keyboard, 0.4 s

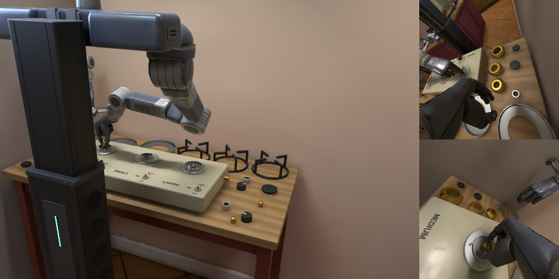R -416 527 1243, 0 100 -1, -77 1 63, 3, tips 14 33 124, 16 59 126, 7 44 67, -10 40 60, -21 39 54. L -577 479 1482, -2 99 17, -16 -17 97, 21, tips 15 -29 124, 23 -65 125, 6 -65 126, -10 -40 66, -21 -39 60. Base. Camera 637, 1 37 93, 100 -3 0

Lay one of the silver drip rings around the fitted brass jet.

R> e44 x3 middle 0 1 -3 ring 0 1 -3 little 0 1 -1
